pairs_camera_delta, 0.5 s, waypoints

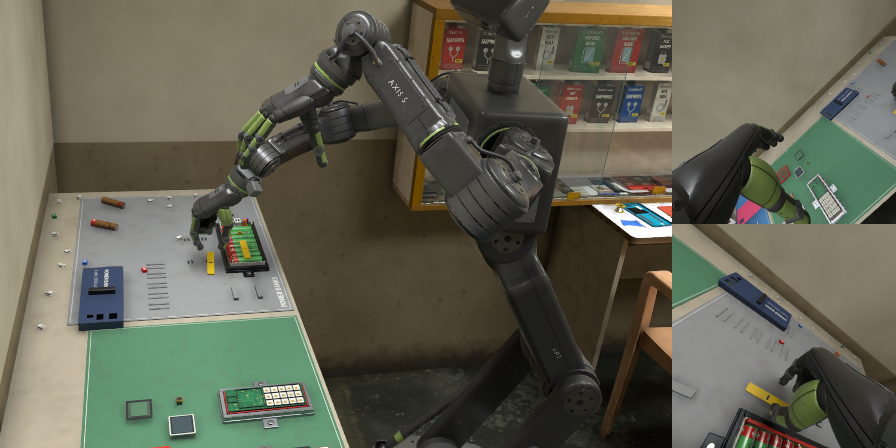R -274 44 1709, -7 90 43, -99 0 -17, 17, tips 15 24 125, 15 69 125, 7 43 74, -10 40 66, -22 39 60. L -80 -101 1207, -7 90 43, 99 3 10, 96, tips 15 12 123, 21 -106 124, 4 -106 125, -13 -107 122, -28 -104 102. Base. Camera 840, 7 -90 -43

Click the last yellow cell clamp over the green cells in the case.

R: position x=+0 y=+7 z=+3 rotation rx=+3.6 ry=-0.1 rz=+0.9 grip=-10 thumb thumb_x=+0 thumb_y=+5 thumb_z=-1 index index_x=+0 index_y=-6 index_z=-1 middle middle_x=+0 middle_y=+0 middle_z=-1 ring ring_x=+0 ring_y=+1 ring_z=-1 little little_x=+1 little_y=+0 little_z=-1 | L: position x=+0 y=+0 z=+0 | base forward=+0 left=+0 turn_left=+0.0
